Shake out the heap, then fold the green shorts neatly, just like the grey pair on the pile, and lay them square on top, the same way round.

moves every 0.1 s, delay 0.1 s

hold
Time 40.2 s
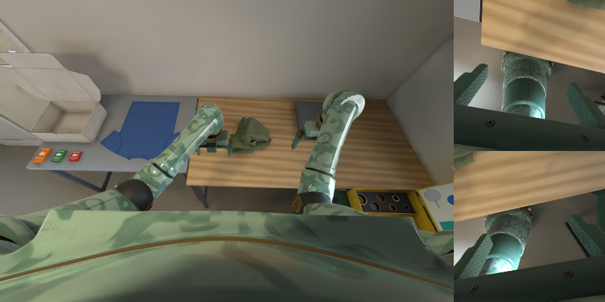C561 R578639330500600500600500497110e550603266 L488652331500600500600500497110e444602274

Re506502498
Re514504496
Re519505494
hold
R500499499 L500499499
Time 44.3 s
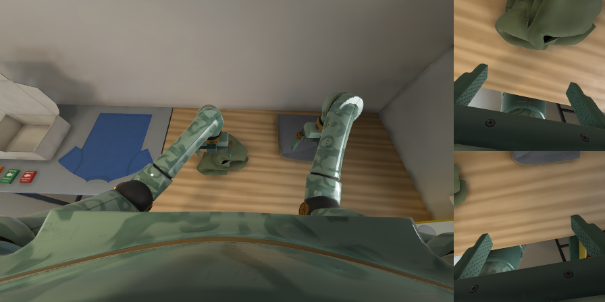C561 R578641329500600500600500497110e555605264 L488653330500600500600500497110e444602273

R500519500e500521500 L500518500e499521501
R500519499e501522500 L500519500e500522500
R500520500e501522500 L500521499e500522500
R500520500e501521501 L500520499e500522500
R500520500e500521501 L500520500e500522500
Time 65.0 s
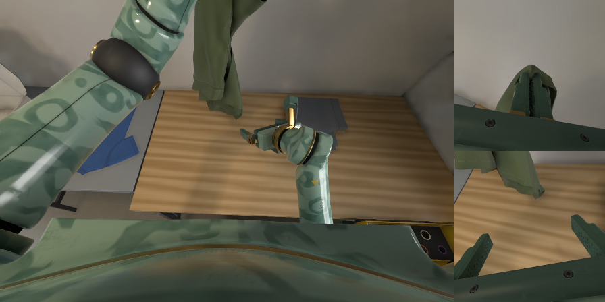C561 R525608332473562574594501534110e555611231 L497505378477527594597501523003e461543309

R480493503507496502500e496500497 L499495506501492500500
R482494504507497502500e499500499 L500496505502493500500
R483494503506497502500e501500500 L499497505502493500500
R486495502505497502500 L500497504501494500500
R491497501503498501500 L500497502
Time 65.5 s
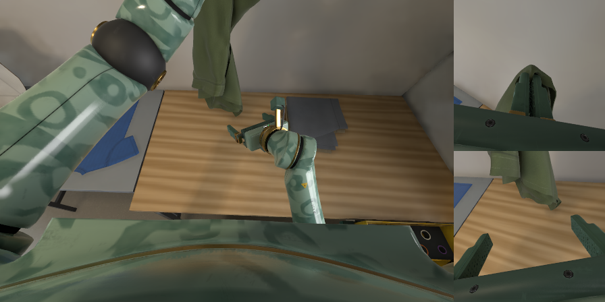C561 R516605334466552579592500539110e554611231 L497504382464526590593500537003e466537308

L500499500501499500500
hold
hold
hold
hold
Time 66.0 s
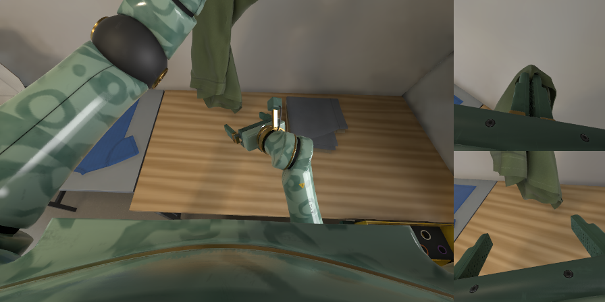C561 R514604335465550579591500540110e553611230 L497504382463525589592500539003e467535308

hold
hold
hold
hold
hold
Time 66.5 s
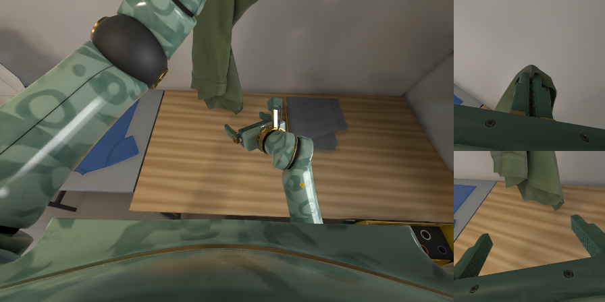C561 R514604335465550579591500540110e553611230 L497504382463525589592500539003e467535308

hold
hold
hold
hold
hold
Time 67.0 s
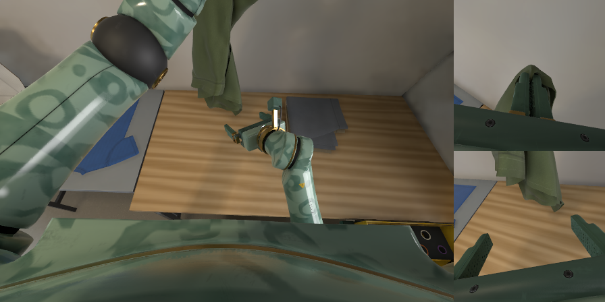C561 R514604335465550579591500540110e553611230 L497504382463525589592500539003e467535308

hold
hold
hold
hold
hold
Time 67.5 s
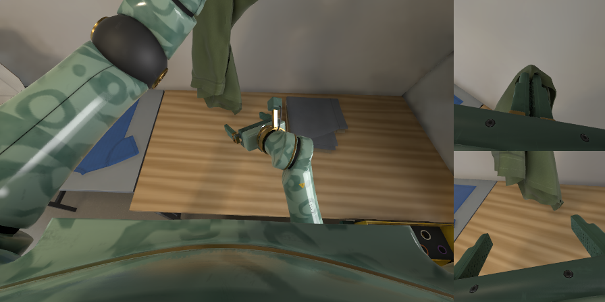C561 R514604335465550579591500540110e553611230 L497504382463525589592500539003e467535308

hold
hold
hold
hold
R496496505499499500496
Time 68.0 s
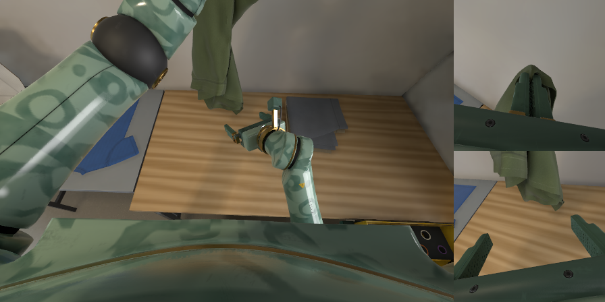C561 R514604335465550579591500540110e553611230 L497504382463525589592500539003e467535308

R493493511498498499491
R491492515497497498500
R489492517497497498494
R488492519497496498500
R487492521496496498494e498493536
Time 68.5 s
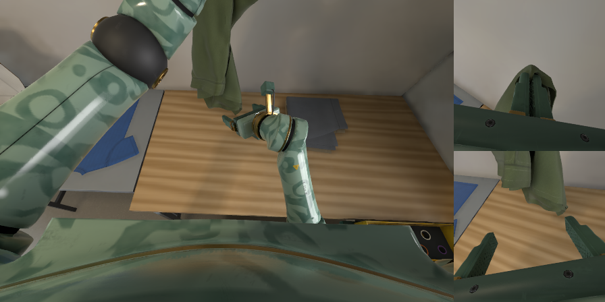C561 R509601343463555575589500545095e551610245 L497504382463525589592500539003e467535308

R486494523496496498500e498491536
R485496523496496498496e490489531
R485498523497496498500
R485499523497497499500
R486501523e494489523
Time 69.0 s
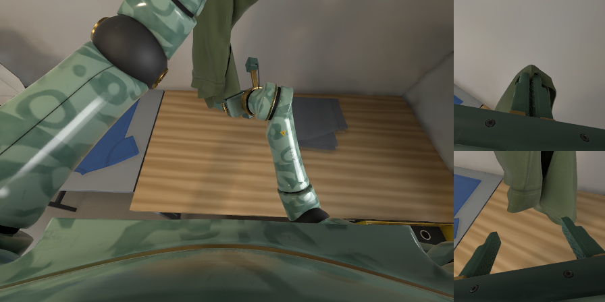C561 R502599356459561568586500551085e546604261 L497504382463525589592500539003e467535308

R486502523e495490519
R487504521e493491515
R488505518e495492513
R490506515e497494511
R492505513
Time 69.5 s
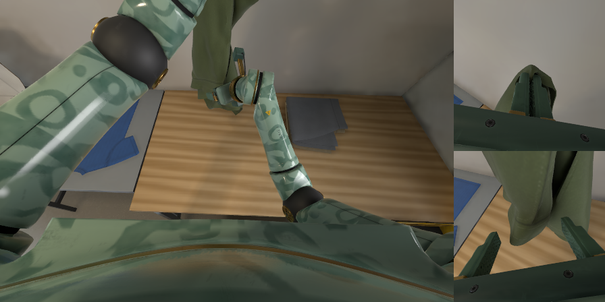C561 R495602367459562567586501551085e544599270 L497504382463525589592500539003e467535308

R496503507
hold
R500500499 L500498498
hold
hold
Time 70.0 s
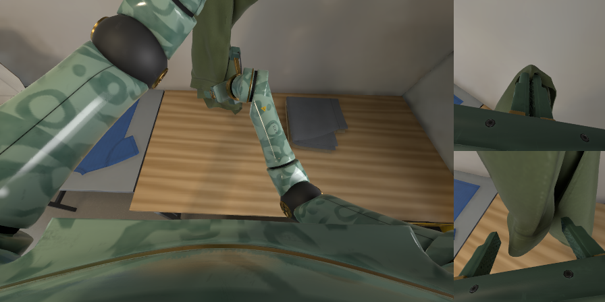C561 R494603369459561568586501551085e543598271 L497504382463525589592500539003e467535308

hold
hold
hold
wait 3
R500499499500500499480
hold
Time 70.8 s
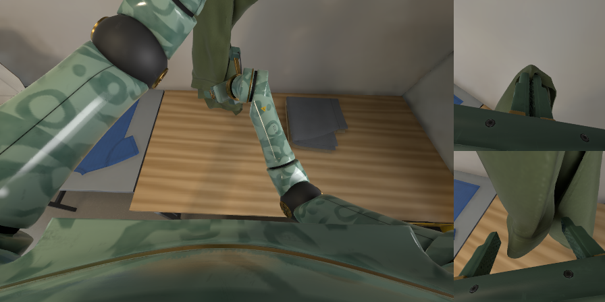C561 R494603369459561568586501551085e543598271 L497504382463525589592500539003e467535308

hold
hold
R500500500500500500490
R499500500500500500490
R499500500500500500490
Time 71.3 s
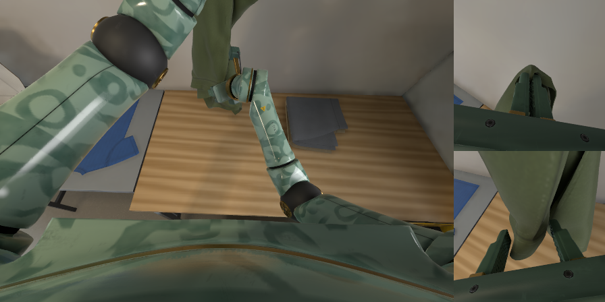C561 R494603369460562568586500551055e543598271 L497504382463525589592500539003e467535308

R498500499500500500490
R498500499500500500490
R498501500500500500490e503500501
R499500500501500500490e505500502
R500500500501500500490
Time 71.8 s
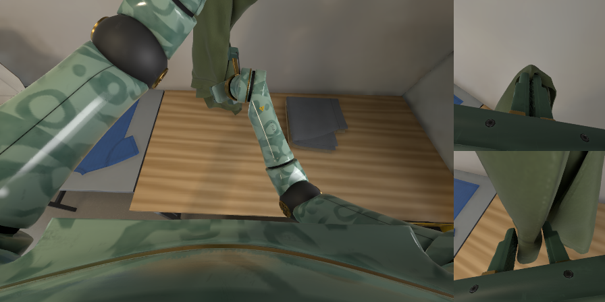C561 R493603369460562568586500551035e543598271 L497504382463525589592500539003e467535308

R500499499500500501490
R500499499500500501490
R499499499500500500490
R499500499500500500493
R500499499500500500493
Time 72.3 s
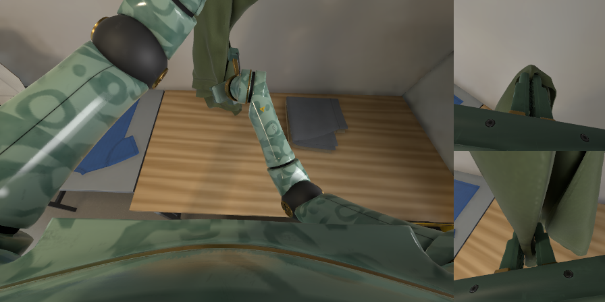C561 R493603369460561568586500551015e543598271 L497504382463525589592500539003e467535308

R500499499500500500493
hold
hold
hold
hold
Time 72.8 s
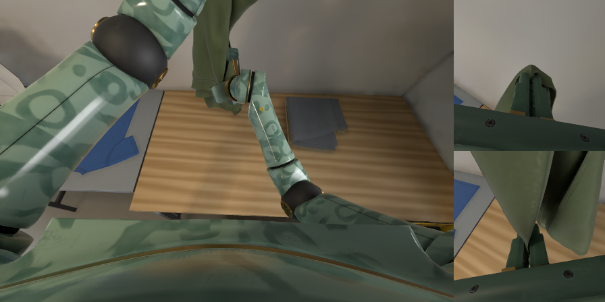C561 R493603369459561568586500551004e543598271 L497504382463525589592500539003e467535308

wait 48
R500499499
hold
hold
hold
hold
hold
hold
hold
hold
hold
hold
hold
hold
hold
hold
hold
R503496499 L495503501500502500500
R506493498500501500500e498500499 L490507503499504500500
R507491498 L487510504498505500500
R506489498500501500500 L486511504498506500500
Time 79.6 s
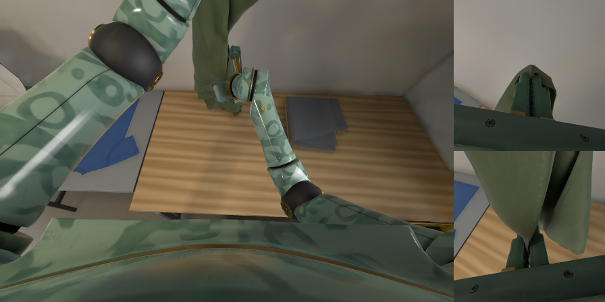C561 R495601368460561568586500550004e543598271 L494507383467527591594500534003e463539309

R509486499500502500500e498499502 L485513505498507500500
R509484499500502500500e498498502 L484514505498507500500
R509483498500502499500 L482516506498508499500
R509480498500502499500 L481518506498509499500
R509478498500502500500 L482520505498509500500
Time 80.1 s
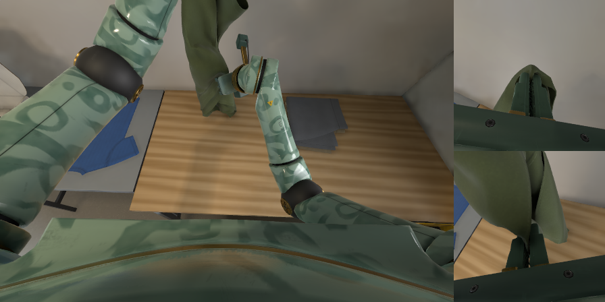C561 R499593368463562569588500547004e543597273 L485515387481531593598500520003e449548311

R509476498500503500500 L482521504497509500500
R508474498500503500500e506493513 L482522504497510500500
R507471498500502500500 L481524504497510499500
R506470498500502500500e496489512 L482526503497510499500e464516493
R506469498500503500500e491488511 L483526502497510499500
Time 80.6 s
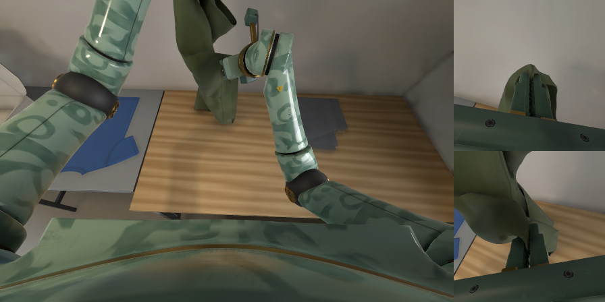C561 R503580367466562571590500544004e546594278 L476527389496536593600500504003e436556309

R504467498501504500500e495487514 L482526501497509500500
R504464499502505500500e500486517 L482528501496508501500
R504462500503505501500e501483518 L483529501496506501500
R504460499503505501500e502480519 L484530501496506500500
R504458498502505501500e502478520 L485530500496506500500
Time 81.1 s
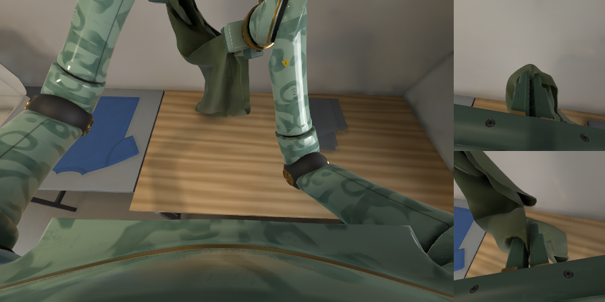C561 R506560367472559576593500536004e544585288 L466544390510542590599501489003e418565303

R503458498502505501500e502475521 L485530500496506501500
R503457499502505501500e502472521 L486531500496506501500
R503457500502505500500e502471521 L487530500497506501500
R503458499502504500500e502470519 L488529500497505500500
R502460499502504501500e503470517 L489527500497505500500
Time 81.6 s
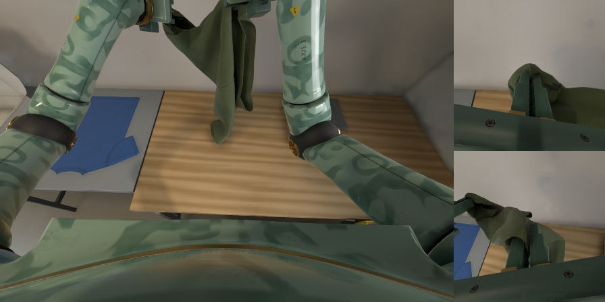C561 R507538367478556580596499527005e545570299 L459560391519548586598501478003e408570296

R502461499503504501500e502470515 L491525499497505501500
R502464499502504501500e501471512 L492524498497504501500
R501467499502503501500e501472510 L492521499498503500500
R501472499502503500500 L494518499498503500500
R501483499 L496511499
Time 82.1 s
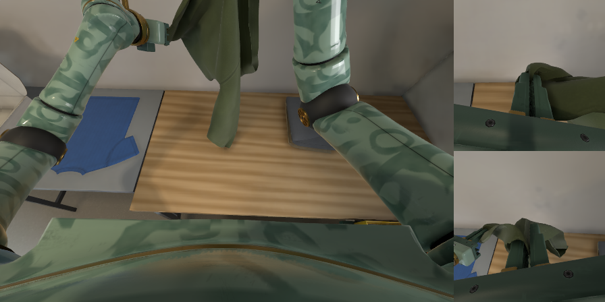C561 R508520367483554583598500521005e546555305 L455572391525552582596500471003e404573292

R501492498
hold
R502497498
hold
hold
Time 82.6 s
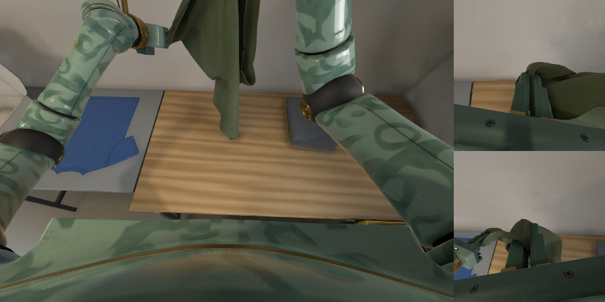C561 R508519367483554583598499520005e546554305 L455573391526552581596499470003e403573291

hold
hold
hold
hold
hold
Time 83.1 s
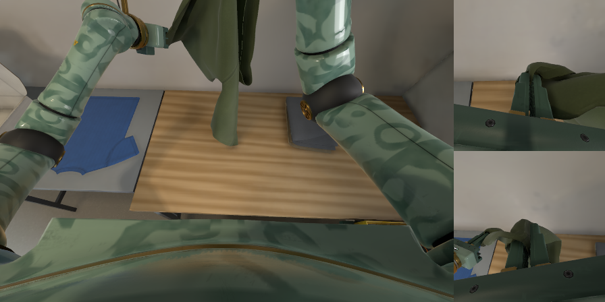C561 R508519367483554583598499520005e546554305 L455573391526552581596499470003e403573291

L501501500499500501522
L503500499499500501540
L504499498500500501537
L504498497501500501522
L502499495
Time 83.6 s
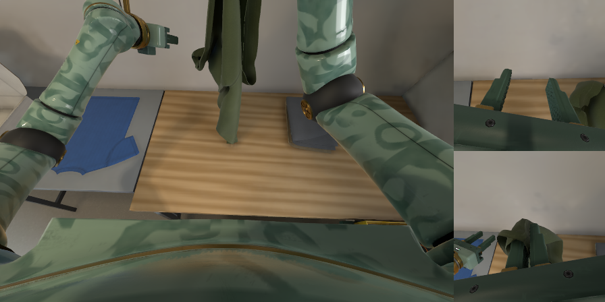C561 R508519366483553583598499520005e546554305 L456573390525553581595500470064e404573292

L500500493500500500509
L496502488500501500500
L494505484500502500508
L492507479500502500500
L491509475500502501509
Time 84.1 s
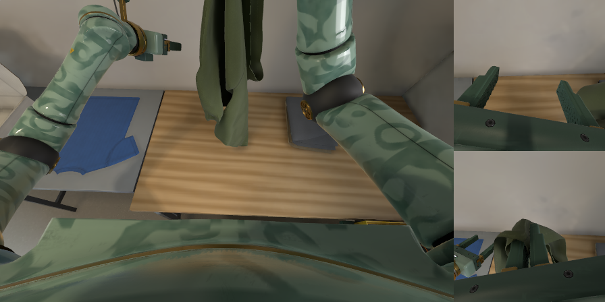C561 R508519366483553583598499520005e546554305 L454575385526553581595500469081e400575288

L493510473499502501500
L495511473499503500500
L499513473500504500500
L503514472501506500505
L507515470501507500500
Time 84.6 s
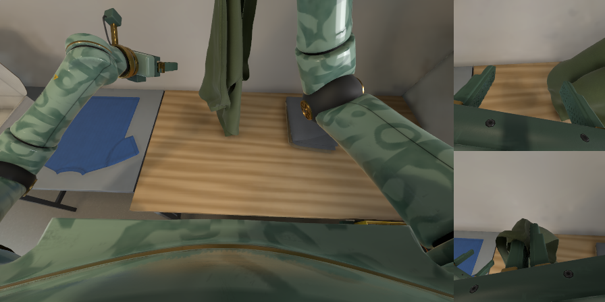C561 R508519366483553583598499520005e546554305 L452581370531553579593501463095e391577277

L509518468501507499500
L512520467501507499500
L515521466501508500505
L518523464501508500500
L518523465501507499500
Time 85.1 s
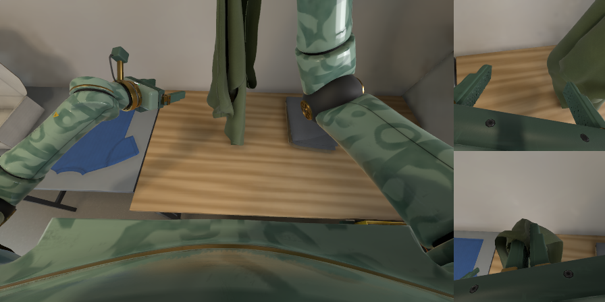C561 R508519366483553583598499520005e546554305 L459593351542551575587501450100e384582262

L512515476
hold
hold
hold
hold
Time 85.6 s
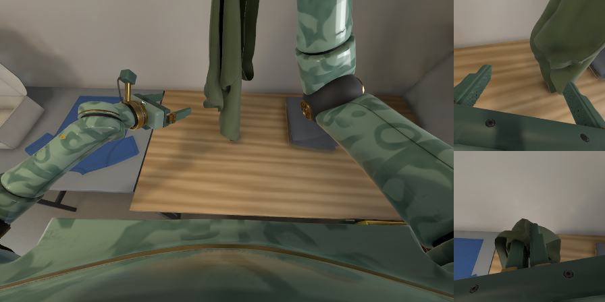C561 R508519366483553583598499520005e546554305 L461596345545550574585501447100e384583257

hold
hold
hold
hold
hold
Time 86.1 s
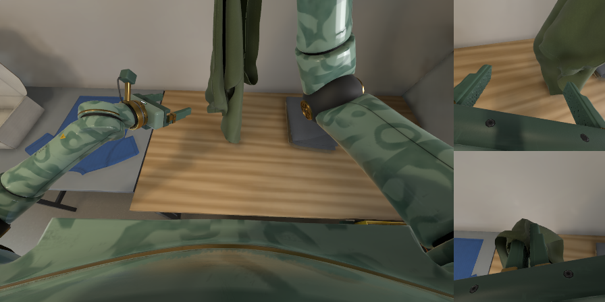C561 R508519366483553583598499520005e546554305 L461596345545550573585501447100e384583257

hold
hold
hold
hold
hold
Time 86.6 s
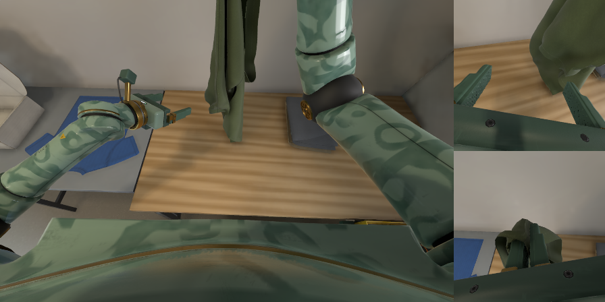C561 R508519366483553583598499520005e546554305 L461596345545550574585501447100e384583257

hold
hold
hold
hold
hold
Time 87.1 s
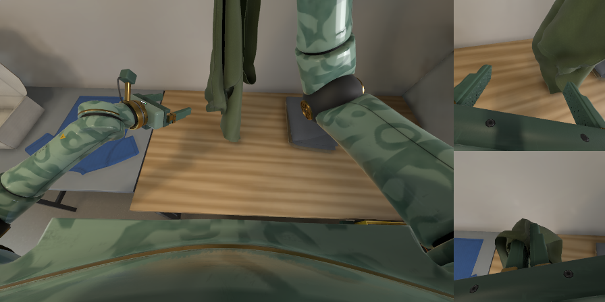C561 R508519366483553583598499520005e546554305 L461596345545550574585501447100e384583257

hold
hold
hold
hold
hold
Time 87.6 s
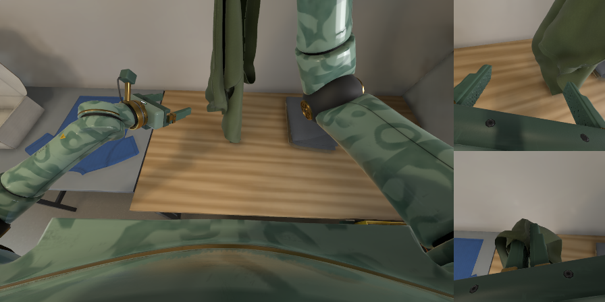C561 R508519366483553583598499520005e546554305 L461596345545550574585501447100e384583257

hold
hold
hold
hold
hold
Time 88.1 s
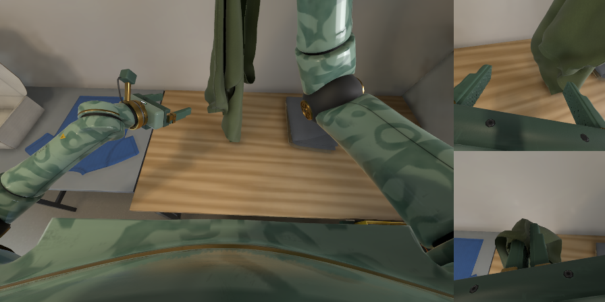C561 R508519366483553583598499520005e546554305 L461596345545550574585501447100e384583257

hold
hold
hold
hold
hold
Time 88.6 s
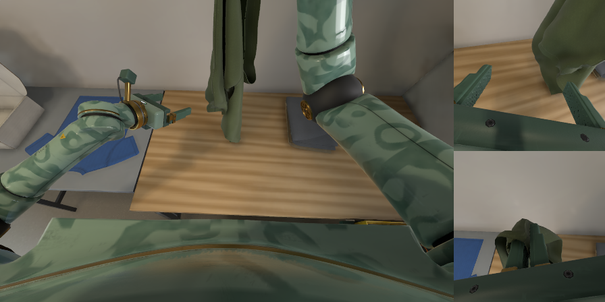C561 R508519366483553583598499520005e546554305 L461596345545550574585501447100e384583257

hold
hold
hold
R499500500499502501500
R498501500498504501500
R497502501497506500500
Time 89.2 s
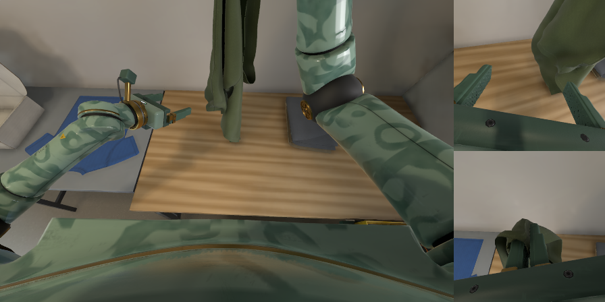C561 R508519367484554583598500519005e546554305 L461596345545550574585501447100e384583257

R496503501496507500500
R495504501496508501500
R495504501495508501500
R495504501495509501500
R495504501495509501500
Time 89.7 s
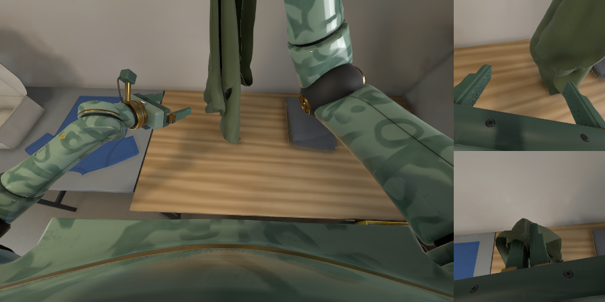C561 R506521368494560580600502506005e544549306 L461596345545550574585501447100e384583257

R494504501495510501500
R494505501495510501500
R494505500494510501500e495484501
R495505500494510500500e495482501
R495504501495510501500e492485499
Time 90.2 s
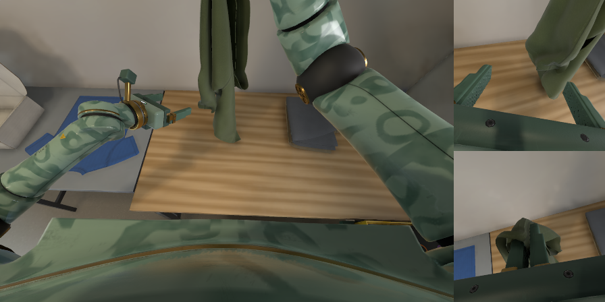C561 R502524369508569572599503486005e540540306 L462596345545550574585501447100e384583258

R494505501495509501500
R494504500495509501500
R495504500495509501500
R495503500496508501500
R496503500496507501500
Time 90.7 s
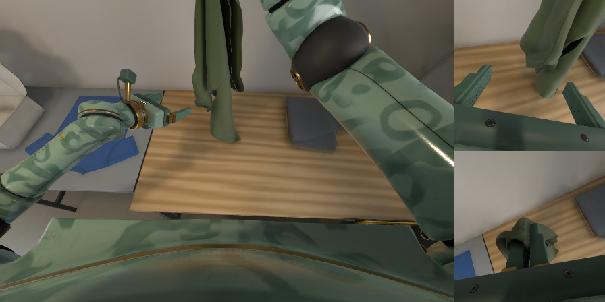C561 R499528370519576563595502469005e533533305 L461596345545550574585501447100e384583257

R496502500497506500500
R496501500498505500500
R498500499499503500500
hold
hold
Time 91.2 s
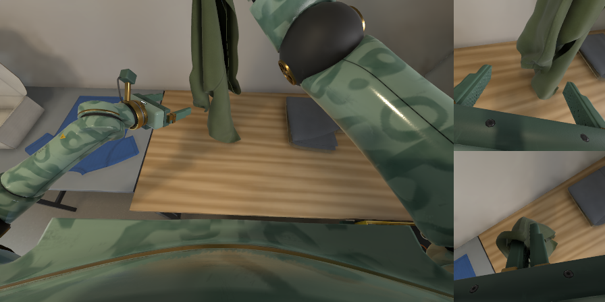C561 R497529370524578557592500460005e529530303 L462596345545550574585501447100e384583257

hold
hold
hold
hold
hold
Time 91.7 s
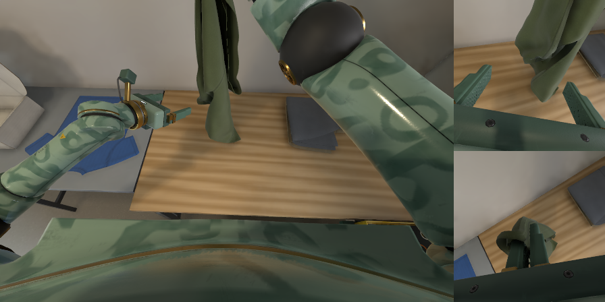C561 R498529370524578557592500461005e529530303 L461596345545550573585501447100e384583257

hold
hold
hold
hold
hold
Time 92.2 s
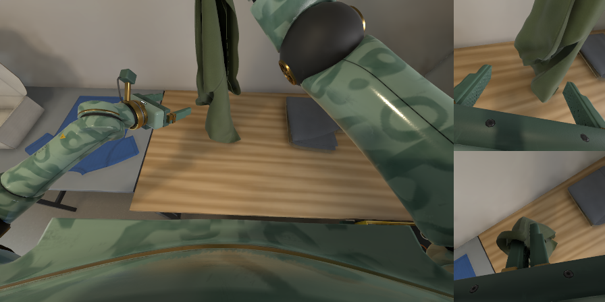C561 R498529370524578557592500461005e529530303 L461596345545550574585501447100e384583257

hold
hold
hold
hold
hold
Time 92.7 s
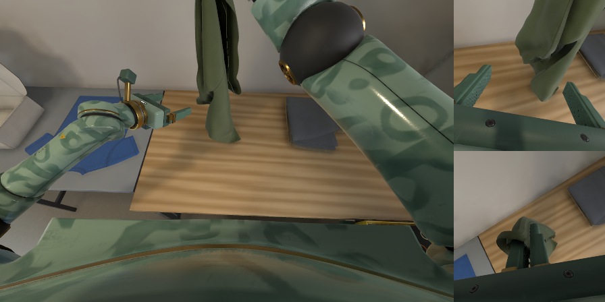C561 R498529370524578557592500461005e529530303 L461596345545550574585501447100e384583257

hold
hold
hold
hold
hold
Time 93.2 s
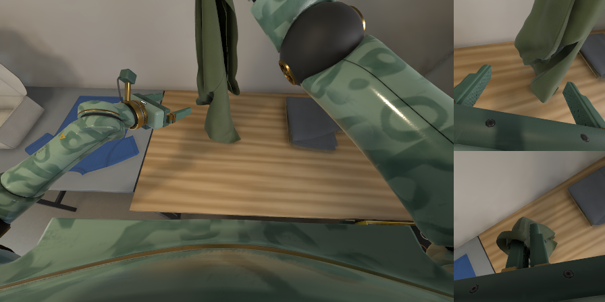C561 R498529370524578557592500461005e529530303 L461596345545550573585501447100e384583257

hold
hold
hold
hold
hold
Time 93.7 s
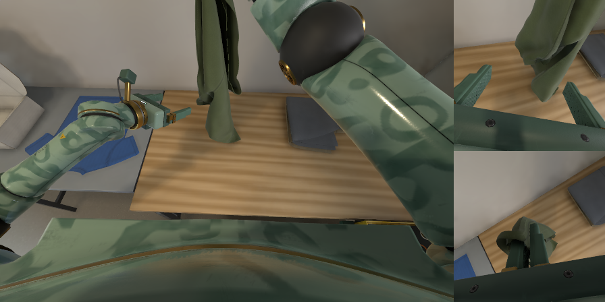C561 R498529370524578557592500461005e529530303 L461596345545550574585501447100e384583257

hold
hold
hold
hold
hold
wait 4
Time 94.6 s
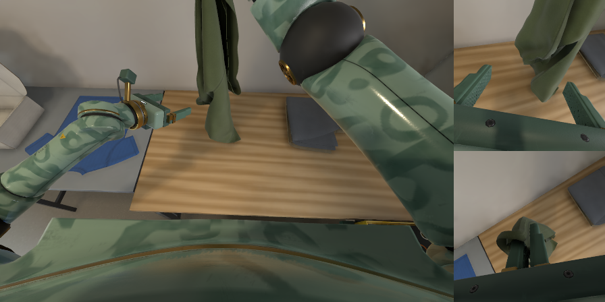C561 R498529370524578557592500461005e529530303 L461596345545550573585501447100e384583257

hold
hold
L506502496500498500500
L512504493500496500496
L517505491500494500500
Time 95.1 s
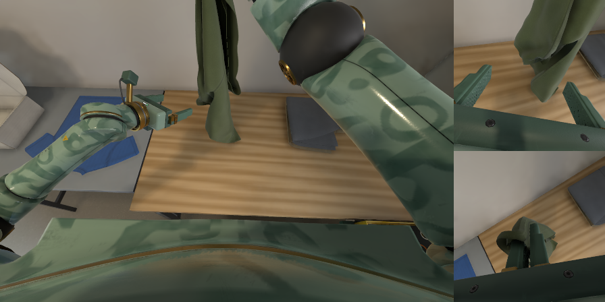C561 R498529370524578557592500461005e529530303 L463597344544551574586501449100e385584257

L518506490500493500497
L520507489500492500500
L522507490500492500500
L523507491500491500500
L524508491500491500494
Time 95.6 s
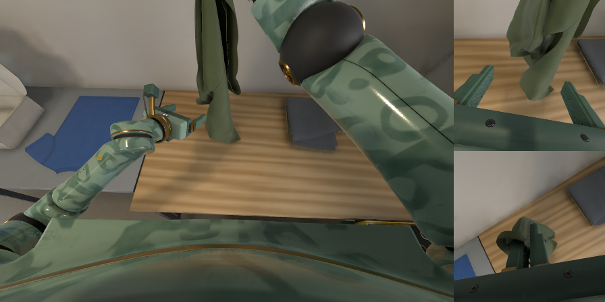C561 R498529370524578557592500461005e529530303 L473600340534550579592501461093e399597255

L526508492500490500500
L526508493500490500497
L526508495501490500500
L527508497501490500497
L527508498500489500500
